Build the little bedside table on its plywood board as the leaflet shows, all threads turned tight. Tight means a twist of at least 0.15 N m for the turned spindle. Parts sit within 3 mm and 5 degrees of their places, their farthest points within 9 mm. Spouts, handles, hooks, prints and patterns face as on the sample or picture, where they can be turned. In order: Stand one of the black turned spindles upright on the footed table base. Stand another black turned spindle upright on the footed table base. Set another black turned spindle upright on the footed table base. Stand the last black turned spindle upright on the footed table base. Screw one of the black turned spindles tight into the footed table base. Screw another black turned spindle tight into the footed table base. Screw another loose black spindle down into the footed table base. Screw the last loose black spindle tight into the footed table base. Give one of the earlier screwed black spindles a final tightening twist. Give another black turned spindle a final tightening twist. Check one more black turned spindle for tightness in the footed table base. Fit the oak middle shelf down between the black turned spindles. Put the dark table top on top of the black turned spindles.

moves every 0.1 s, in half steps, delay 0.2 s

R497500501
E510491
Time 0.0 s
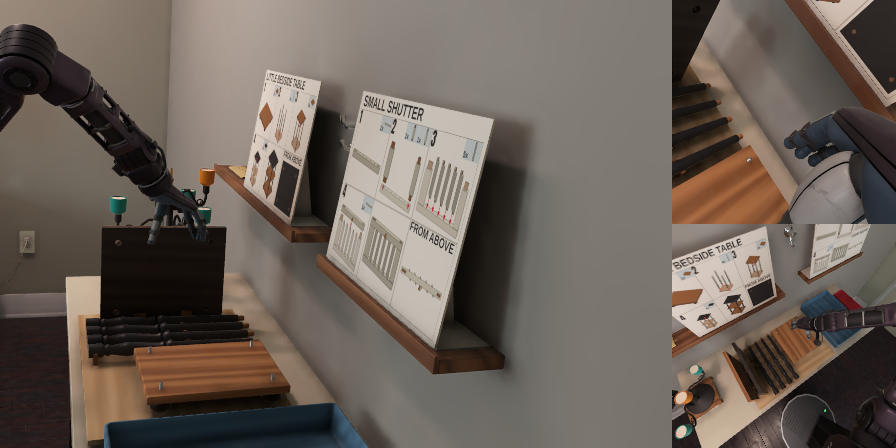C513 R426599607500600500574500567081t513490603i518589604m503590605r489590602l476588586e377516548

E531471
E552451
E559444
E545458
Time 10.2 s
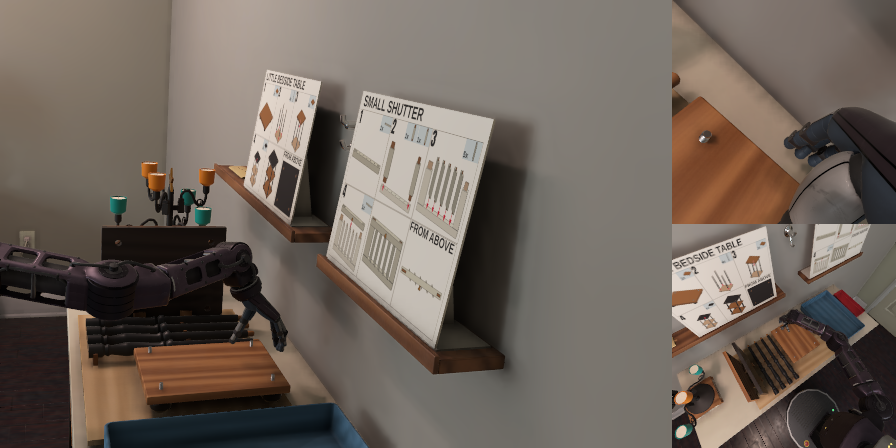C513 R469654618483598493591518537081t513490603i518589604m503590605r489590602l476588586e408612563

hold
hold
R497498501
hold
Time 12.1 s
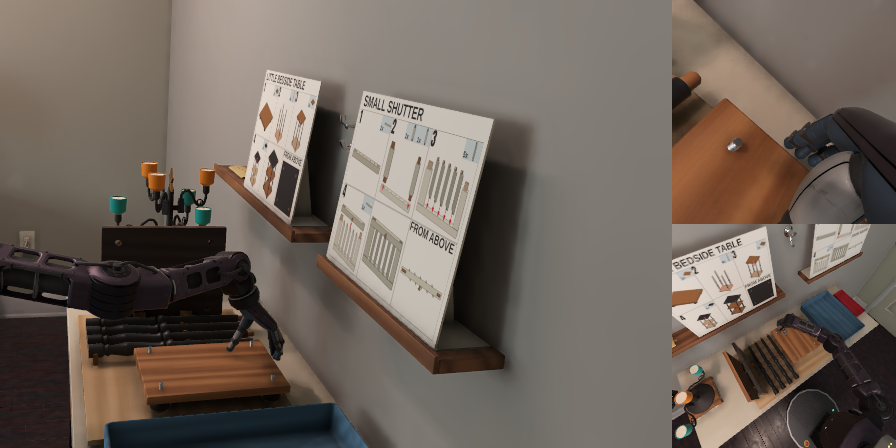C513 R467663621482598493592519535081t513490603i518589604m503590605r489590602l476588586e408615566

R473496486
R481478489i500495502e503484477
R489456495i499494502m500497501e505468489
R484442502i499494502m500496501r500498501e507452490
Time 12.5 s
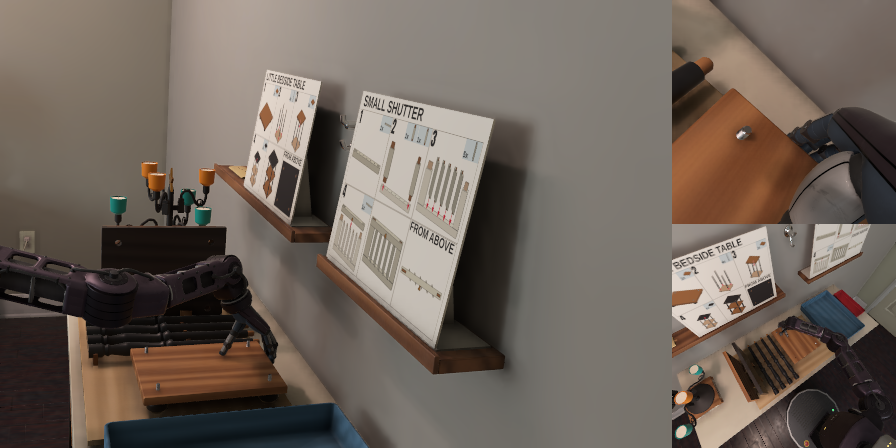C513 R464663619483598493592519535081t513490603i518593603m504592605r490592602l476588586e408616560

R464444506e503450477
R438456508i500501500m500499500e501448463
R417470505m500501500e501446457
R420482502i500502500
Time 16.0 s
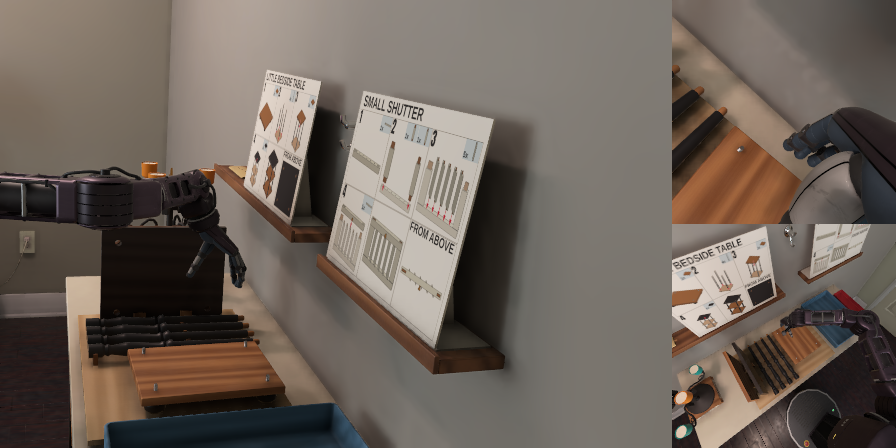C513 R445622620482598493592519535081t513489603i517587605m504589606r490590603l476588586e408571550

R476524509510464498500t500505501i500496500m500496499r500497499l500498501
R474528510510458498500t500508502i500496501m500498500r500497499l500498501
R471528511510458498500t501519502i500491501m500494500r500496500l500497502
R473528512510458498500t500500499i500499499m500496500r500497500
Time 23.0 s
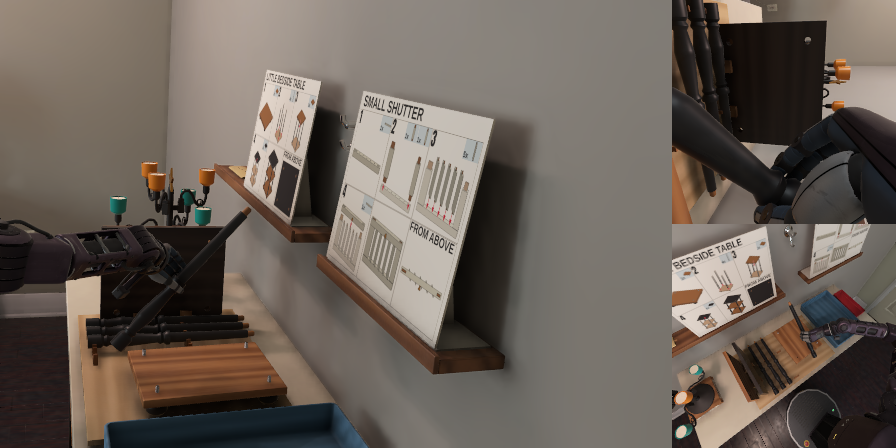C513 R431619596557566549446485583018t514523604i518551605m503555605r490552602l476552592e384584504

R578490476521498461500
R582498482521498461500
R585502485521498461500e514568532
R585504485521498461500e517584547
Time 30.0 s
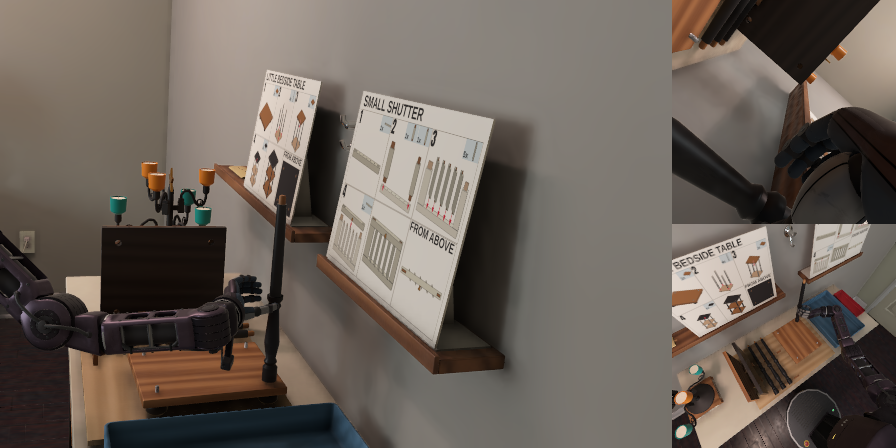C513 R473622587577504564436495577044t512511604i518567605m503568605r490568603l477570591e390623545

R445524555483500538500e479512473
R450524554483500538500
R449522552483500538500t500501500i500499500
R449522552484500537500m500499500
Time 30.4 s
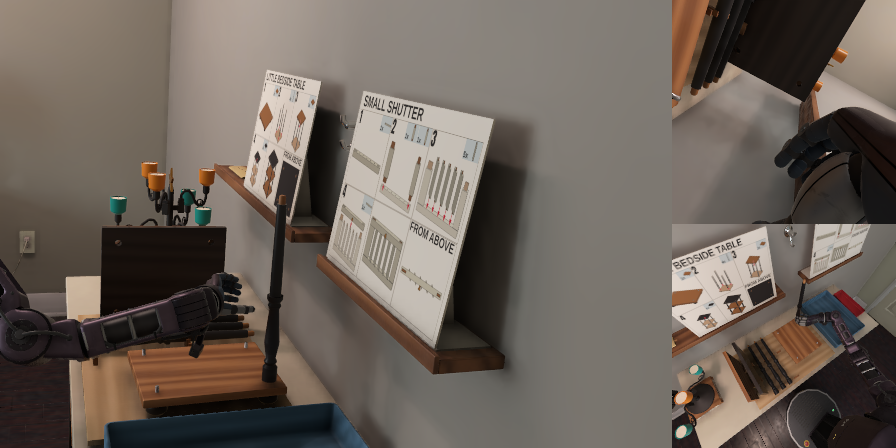C513 R462627596573528562439488578044t512511604i518567605m503568605r490568603l477569591e383628536

R448522554484500537500
R450522554483500538500
R451522553483500538500t500501500i500499500
R451522553485500539500t500500501i499500500
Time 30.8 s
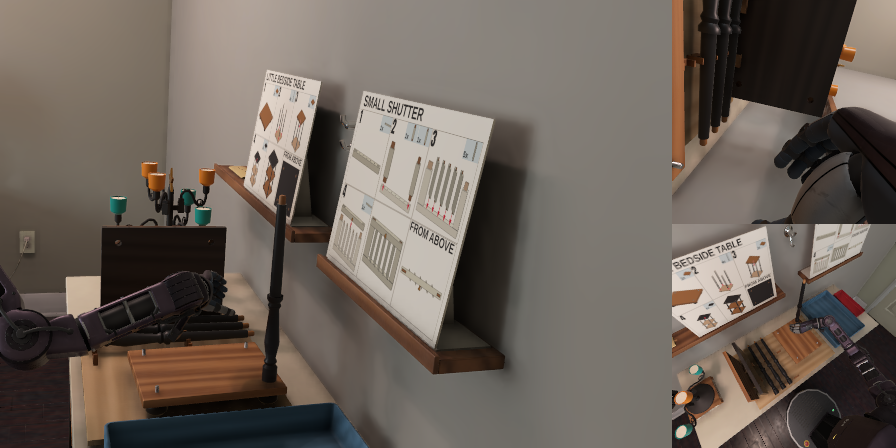C513 R452632606563552557443482580042t512512604i518567605m503567605r490568603l477569591e382628535

R450524554485500539500i499500500
R452522555483500538500i500501500
R450524554483500538500i501500500r500499500l500499500
R452524555484500537500
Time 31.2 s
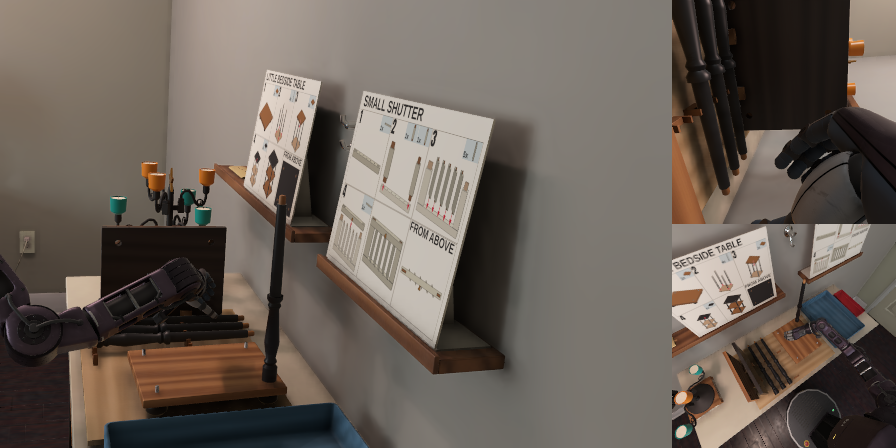C513 R442638616547573550449477583042t512512605i517566605m503567605r490568603l477569591e384628538

R452524555484500537500e519486530
R452524555483500538500e525480528
R451524553483500538500t500502499e525478528
R451526553483500538500t500501499m500499500e520488539
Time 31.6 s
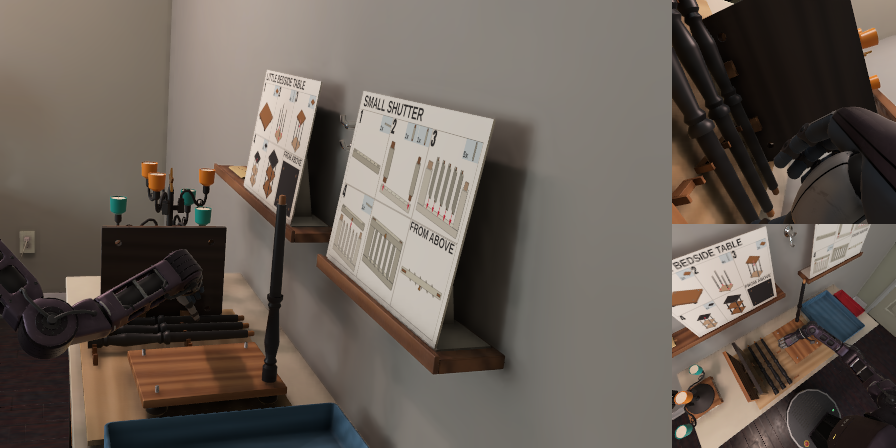C513 R432643627527587540455474585042t512512605i518567605m503567605r490567603l477569591e387627545

R452526553484500537500e518488543
R452526553484500537500e515488546
R457522549486500533500t500501500e510490546
R466518537489500526500t500500501i499499500e507494538
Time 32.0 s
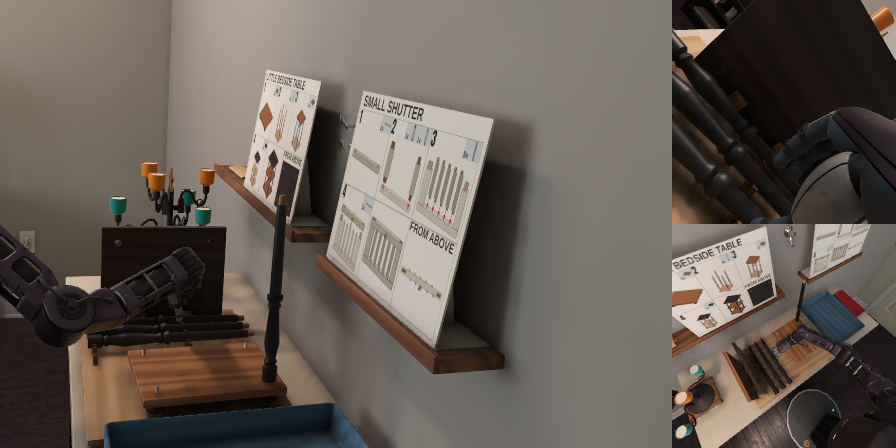C513 R422649637503595530462473589040t513513604i518566605m503566605r490567603l477569591e391623552

R475512526492500518500e506494527
R485506513i500499500
hold
R497500501500500500500t500500499
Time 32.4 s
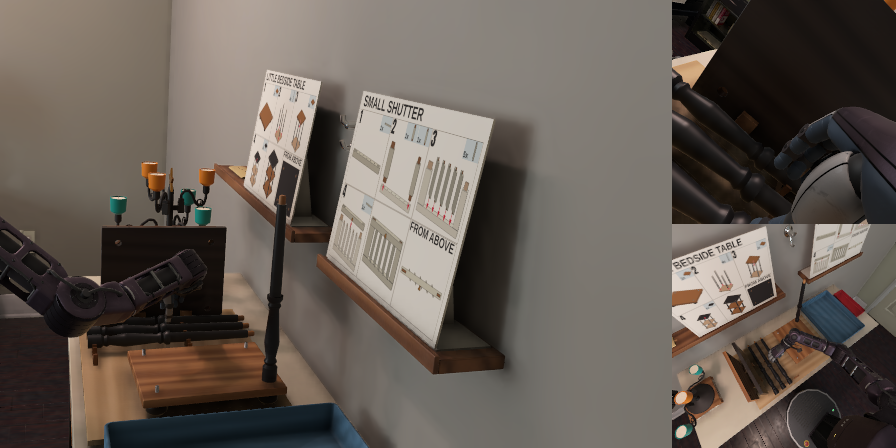C513 R416652643487596523466474591040t513513605i517566605m503566605r490567603l477569591e393622560

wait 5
R497500501
hold
hold
R497524501
R496548500
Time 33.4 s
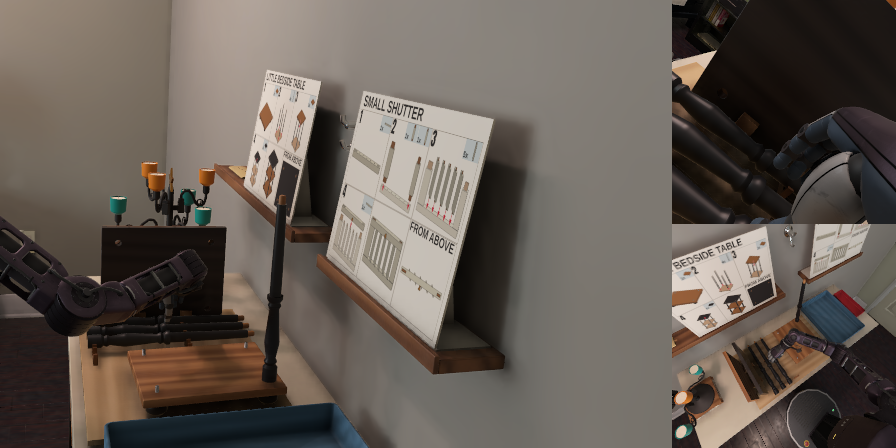C513 R416653643486596523467474591040t513513604i518566605m503566605r490567603l477569591e393622560

R496558500
R497554501
R498548499
R498540499
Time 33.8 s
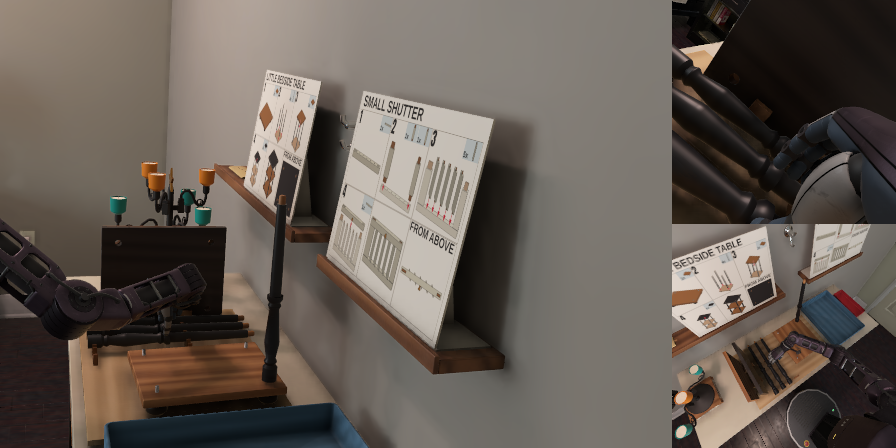C513 R415661643486596523466474591040t513513604i518566605m503566605r490567603l477569591e391624561

R497524501
hold
hold
Rt500505500i500495500m500496500r500495500l500493500
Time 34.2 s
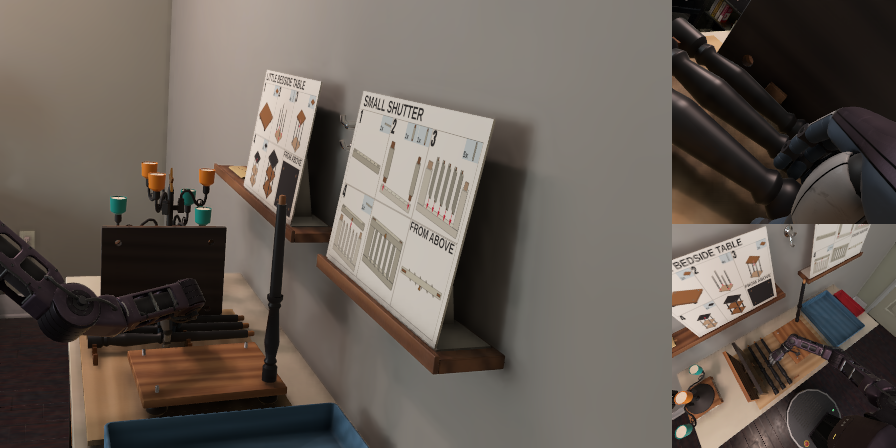C513 R415668643486596523466474590040t513513604i518566605m503566605r490567603l477569591e389626563

hold
Ri500495500m500496500r500494500l500494500
Rt500504500i500495500m500496500r500494499l500494500
Ri500495500m500496500r500494499l500494500
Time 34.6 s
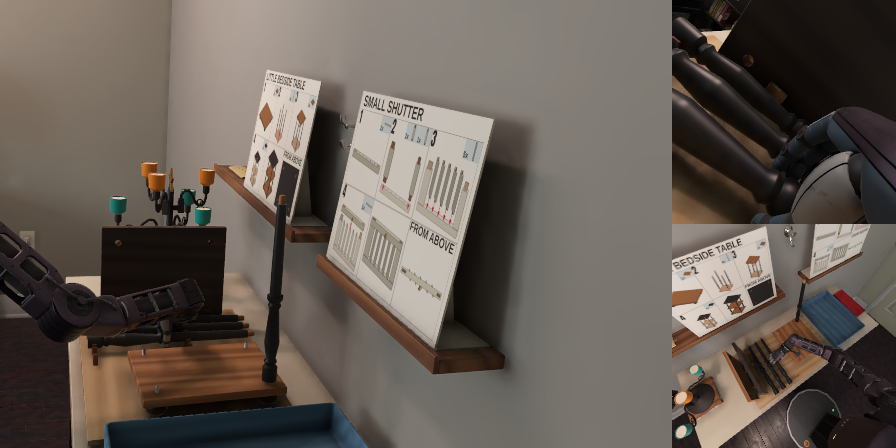C513 R415668643486596523467474591032t513517604i518561605m503562605r490563603l477563591e389626563

Rt500503500i500495500m500496500r500494500l500494500
Rt500503500i500495500m500496500r500495500l500495500
Rt500504500i500495500m500501500r500496500l500495500
Rt500499500i500494500r500495500l500496500
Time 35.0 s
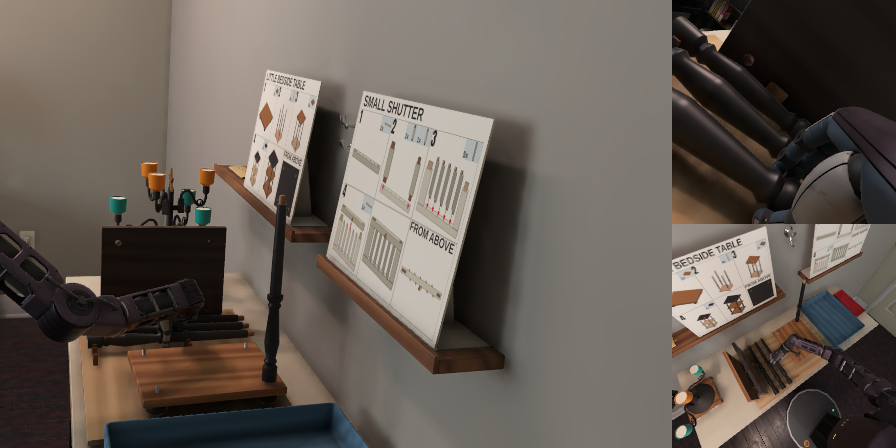C513 R415668643486596523466474591025t513520604i518556605m503559605r490556602l477556591e389626563

Rt500506499i500497499m500499500r500497500l500499500
Rt501516496i499493497m500495499
R498500499t501521494i499492496m500494498r500497499
Rt501519495
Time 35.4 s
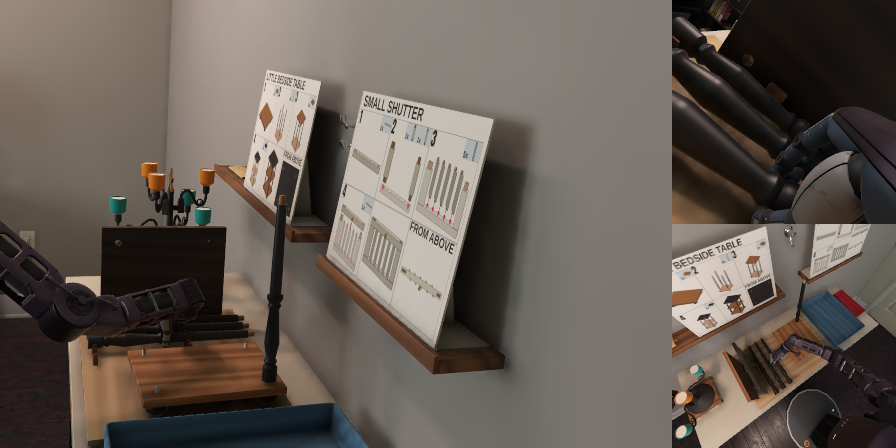C513 R415668643486596523466474591023t513520604i518553606m503558605r490552603l477552591e389626563

Rt500518495i500490497m501494499r500496498l500498500
Rt500518494i500489497
Rt500519494
Rm500494498
hold
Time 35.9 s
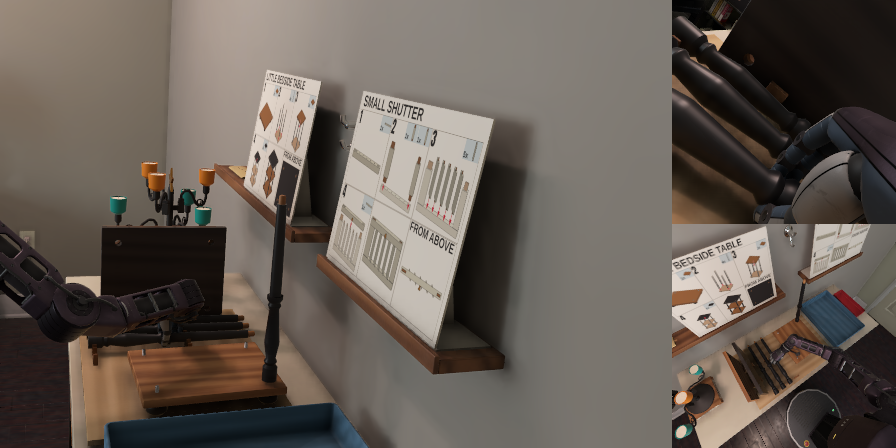C513 R415668643486596523466474591020t514523604i518553605m504557605r489552602l477552591e389626563

hold
R498466499
R496436494501500498500
R485420478507496490500t499521493i500489496r501497499
R468426460511494481500
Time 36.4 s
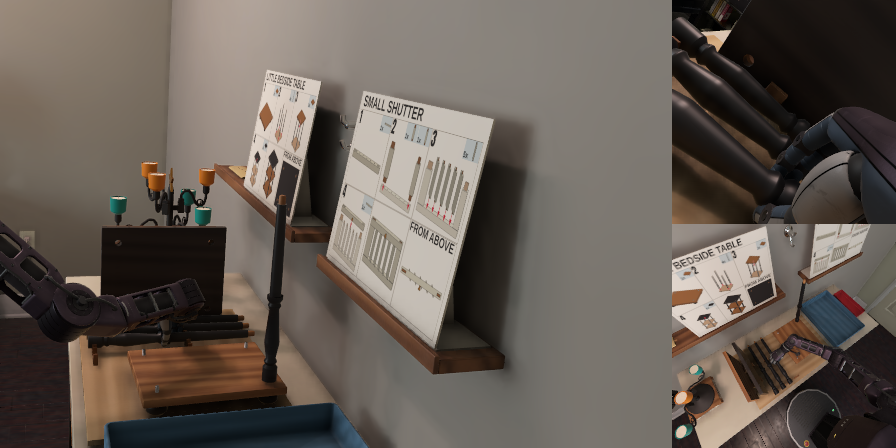C513 R415667643486596522467474591019t514522604i518552605m503556605r489552602l477551591e390626563

R457440444515492472500t500524491i499488496m500494498
R458452438517490466500t500526490i499487496m500493498r500496499
R468456442518490464500
R483450453518490464500i500487495
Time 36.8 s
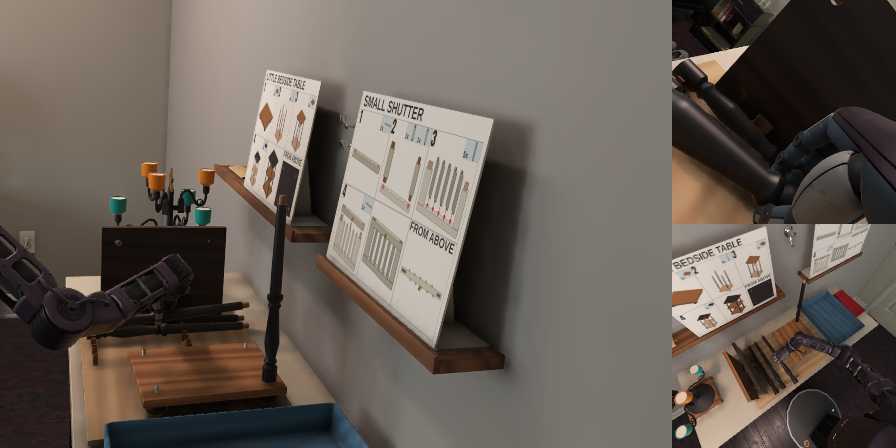C513 R411652636497596528461473588019t514522604i518552605m503556605r490552602l477551591e390625549

R506442466521492463500
R523434477521494463500
R535428485521494463500
R538428488520494465500
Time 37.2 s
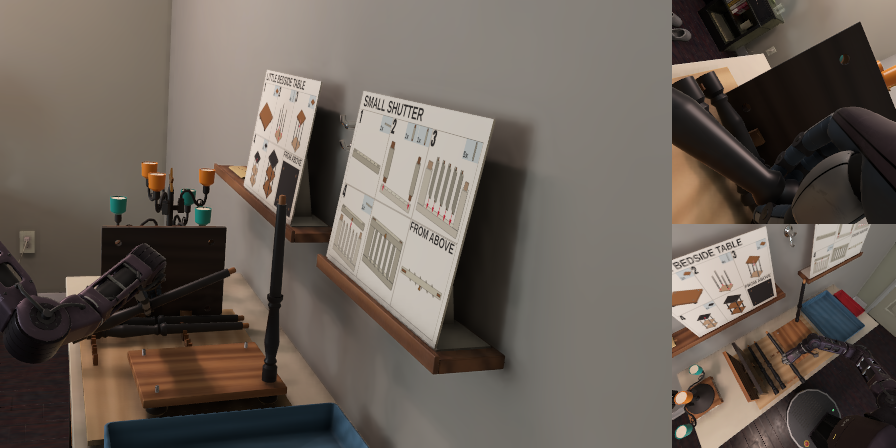C513 R409643627518590540449474582019t514523604i518552605m503556605r489552602l477551591e386623534

R542430488521496463500
R544436489522496464500
R550444491522496464500t499525490r501495498l501499500
R553456495522496464500
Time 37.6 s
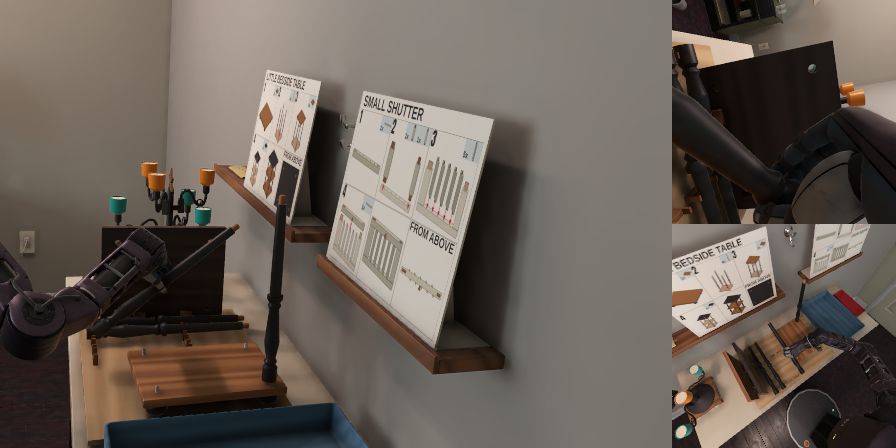C513 R417629624537576553440476576019t514523604i518552605m503556605r489552602l477551591e387619529

R556464496522496464500
R561472496522498464500
R564480498522498464500
R566488499522498464500
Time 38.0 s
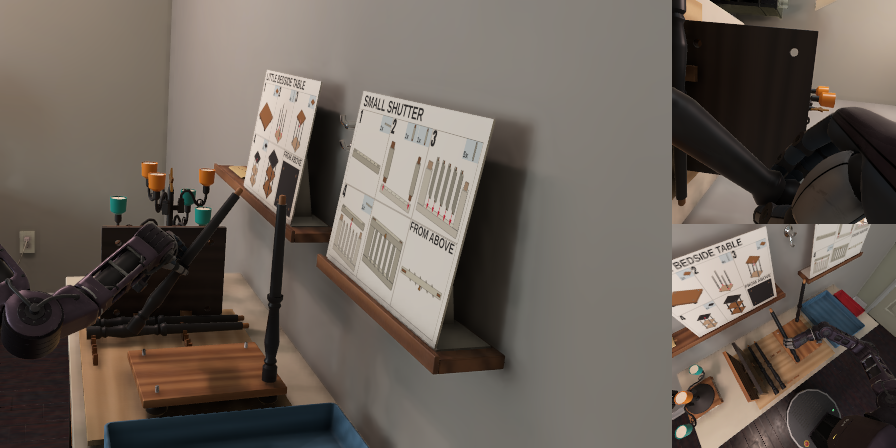C513 R428619623552556565432481571019t514523604i518552605m503556605r490552602l477551592e387619529

R567494501522496464500
R569496502522496464500
R569498502522496464500
R565498502522498466500t498525490r500496499l500499500
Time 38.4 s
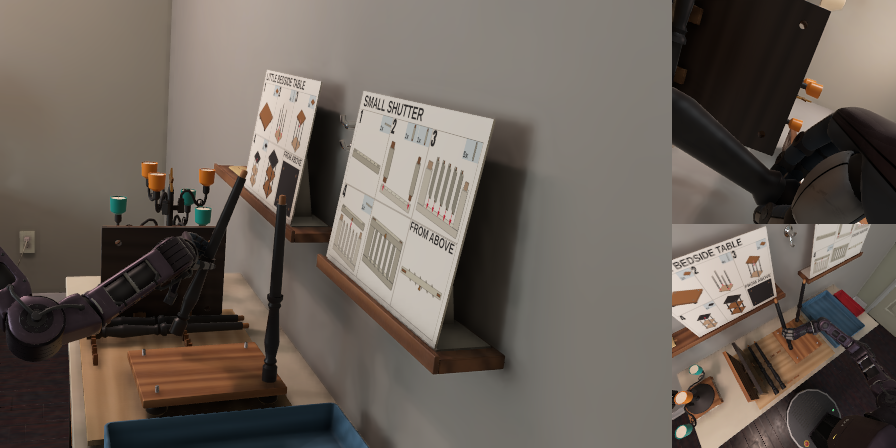C513 R441615623561532573427487567019t514523604i518552605m503556605r490552602l477551592e387623534

R549498502516500474500
R532498501511500481500
R515496500
hold
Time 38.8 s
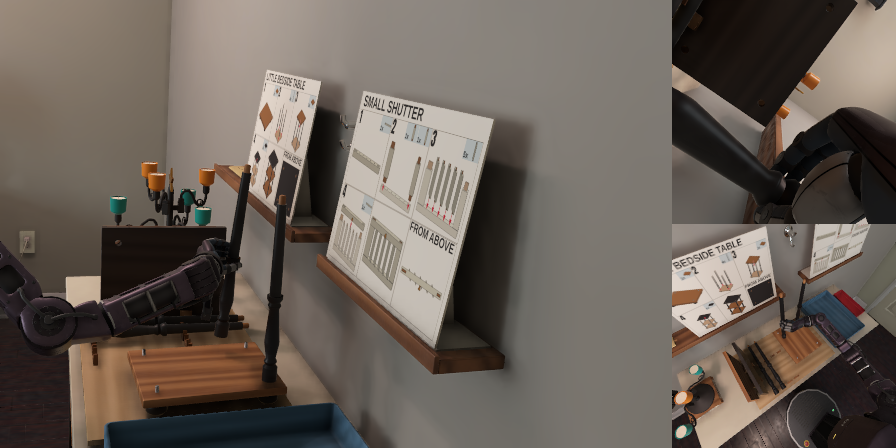C513 R454614623563508577423493564019t513523604i518552605m503556605r490552602l477551592e388625545

hold
R497498501500500500500
hold
hold
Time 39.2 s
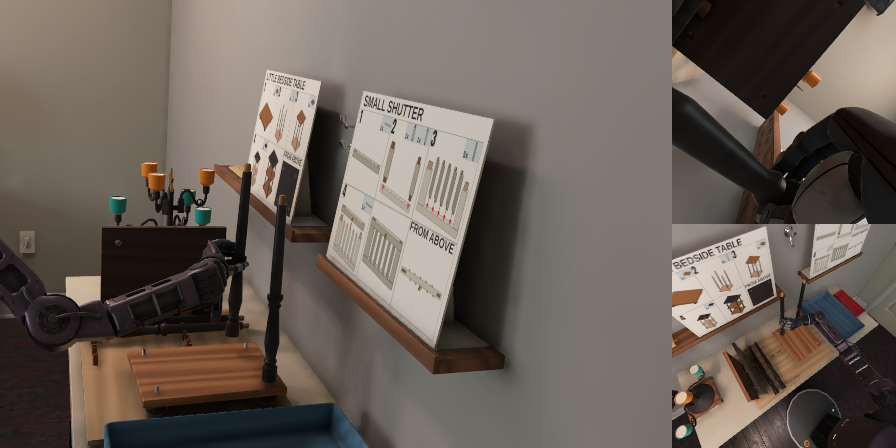C513 R457614623564503577423495564019t513523604i518552605m503556605r489552602l477551592e389625547

hold
R503506512499500497500
R511512525500500496500
R516516533500500496500
R517518531500500496500
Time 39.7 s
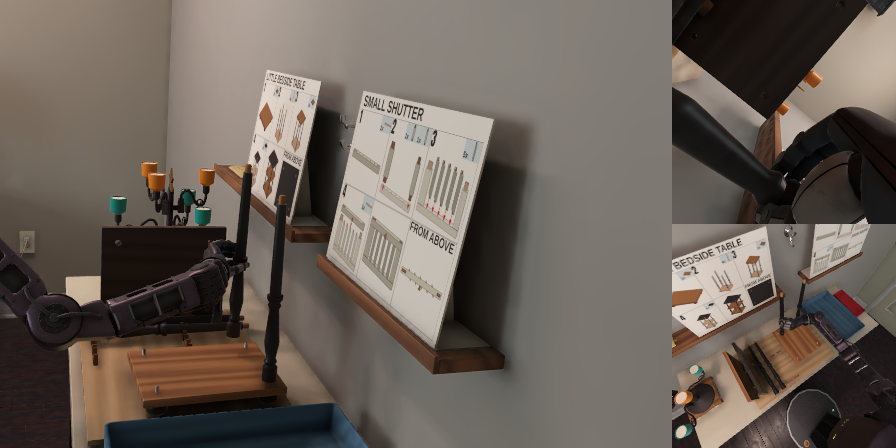C513 R457615624564503577423496564019t513523604i518552605m503556605r489552602l477551592e389625547

R510516522500500496500t497525491i499489496m501493497r501495498l500498499
R506512511
R500506504
hold
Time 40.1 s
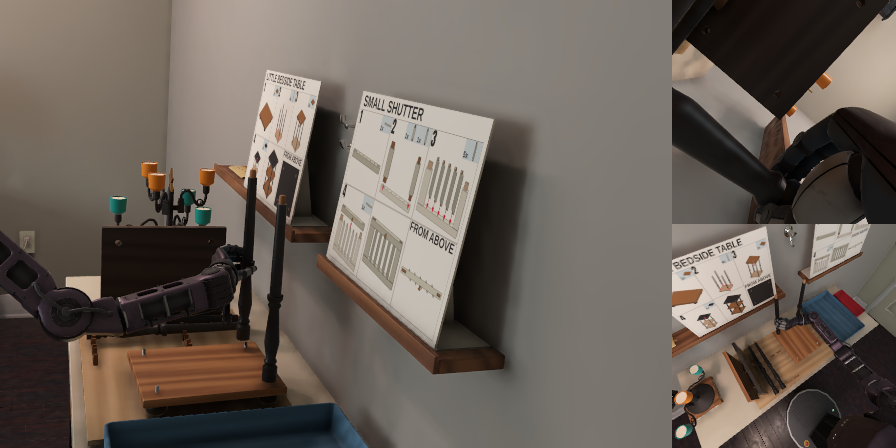C513 R461618629563501577423498563019t513522604i518552605m504556605r490552602l477551592e391624554

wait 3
R496500498
R497502497
R497502497
R500504500
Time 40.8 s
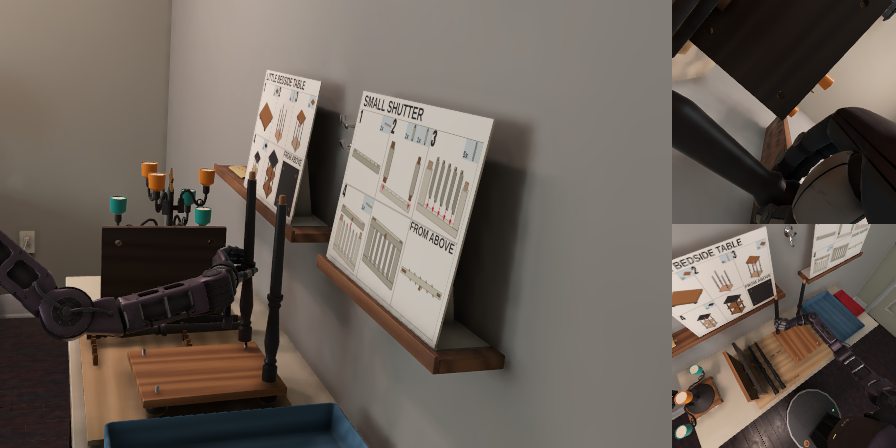C513 R461619630564501577423498564019t513522604i517551605m504556605r490552602l477551591e391624555

R504504502
R503504503
R501502503498500499500
R498502504497500501500
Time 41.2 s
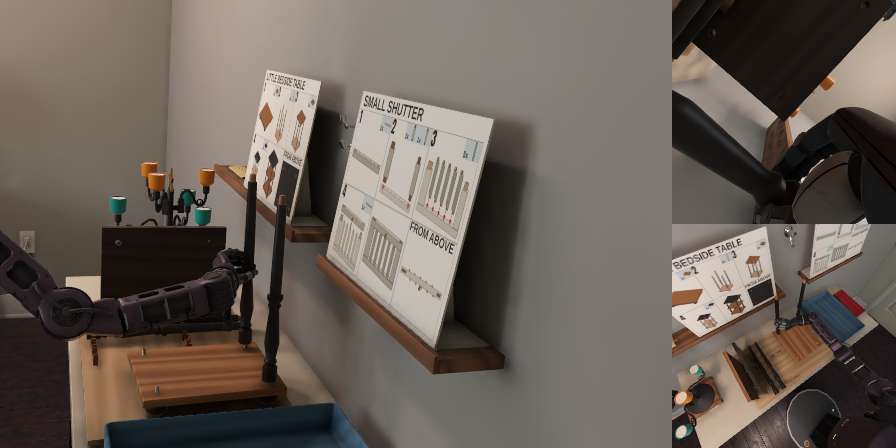C513 R461620629564501577423498564019t513522604i517551605m504556605r490552602l477551591e391624555

R497502503
R497504503
R497506503
R499508502
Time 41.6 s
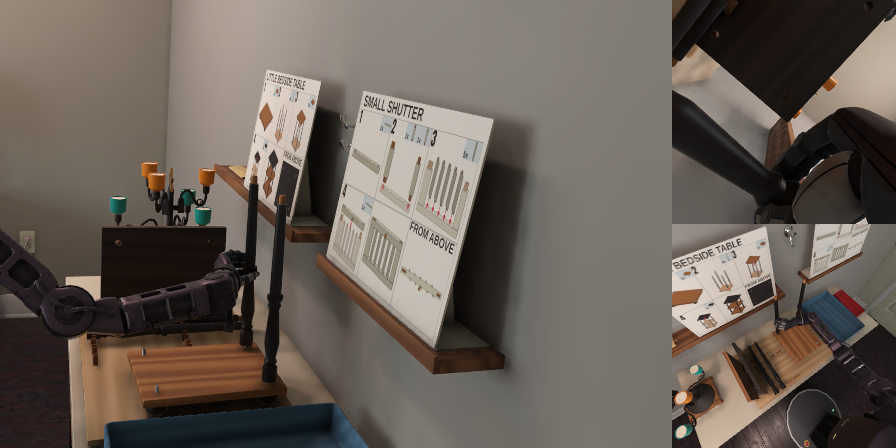C513 R462621630563502577423498564019t513522604i517551605m504556605r490552602l477551591e392623556

R497506501
hold
R497498501
Rt499525490r500496499l502500500
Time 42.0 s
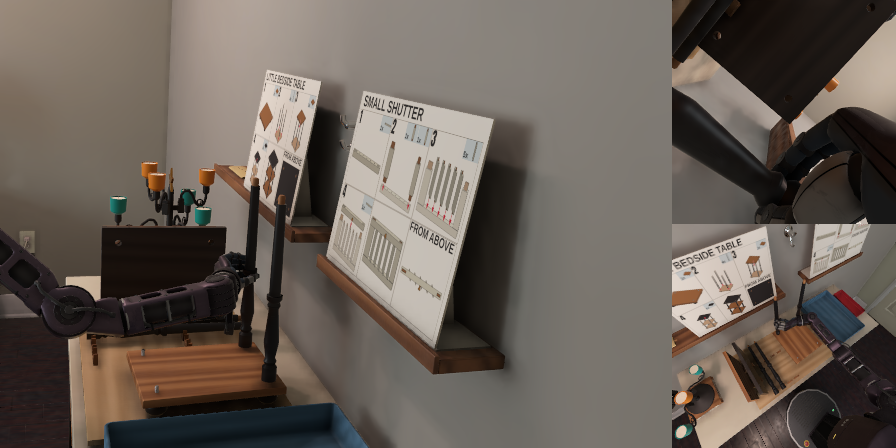C513 R462622630563502577423498563019t512522604i517552605m504556605r490552602l476550591e392623556

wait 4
Rt499513496i500494498m500496499r500498499l499500500
Rt500500501i500499500m500499500r500499500l499500500
Rt500498500i500502500m500502500r500502500l500502500
Rt500497500i500504500m500504500r500505500l500504500
Rt500491499i500513500m500511500r500512500l500514500
